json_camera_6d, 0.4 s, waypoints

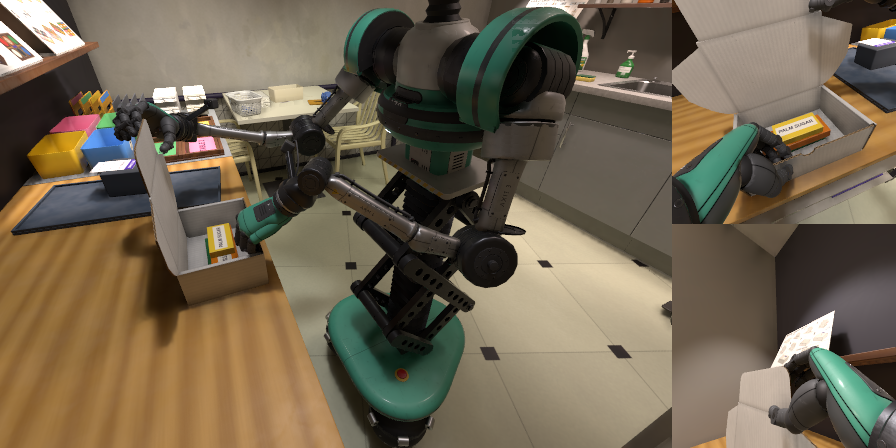R -359 -167 605, 32 71 -62, -46 -46 -76, 41, tips 15 19 124, 21 74 126, 4 75 125, -12 75 122, -28 77 109. L -170 30 675, -17 53 83, 92 -22 33, 0, tips 17 -43 121, 25 -55 124, 4 -56 123, -12 -56 122, -28 -57 109. Base. Camera 1291, 0 -82 -57
{"right": {"position": [-0.359, -0.167, 0.605], "rotation": [0.829, -0.530, -0.179, -0.456, -0.456, -0.764], "gripper": 0.041, "thumb": [0.015, 0.019, 0.124], "index": [0.021, 0.074, 0.126], "middle": [0.004, 0.075, 0.125], "ring": [-0.012, 0.075, 0.122], "little": [-0.028, 0.077, 0.109]}, "left": {"position": [-0.170, 0.030, 0.675], "rotation": [-0.354, -0.819, 0.451, 0.919, -0.217, 0.328], "gripper": 0.000, "thumb": [0.017, -0.043, 0.121], "index": [0.025, -0.055, 0.124], "middle": [0.004, -0.056, 0.123], "ring": [-0.012, -0.056, 0.122], "little": [-0.028, -0.057, 0.109]}, "base": [0.000, 0.000, 0.000]}

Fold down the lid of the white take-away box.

{"right": {"position": [-0.355, -0.169, 0.606], "rotation": [0.828, -0.535, -0.167, -0.452, -0.461, -0.764], "gripper": 0.027, "thumb": [0.015, 0.029, 0.123], "index": [0.021, 0.068, 0.125], "middle": [0.004, 0.072, 0.125], "ring": [-0.012, 0.067, 0.122], "little": [-0.028, 0.070, 0.109]}, "left": {"position": [-0.170, 0.036, 0.680], "rotation": [-0.356, -0.817, 0.453, 0.919, -0.219, 0.328], "gripper": 0.000, "thumb": [0.019, -0.070, 0.107], "index": [0.020, -0.038, 0.116], "middle": [0.004, -0.050, 0.121], "ring": [-0.012, -0.052, 0.120], "little": [-0.028, -0.056, 0.109]}, "base": [0.000, 0.000, 0.000]}
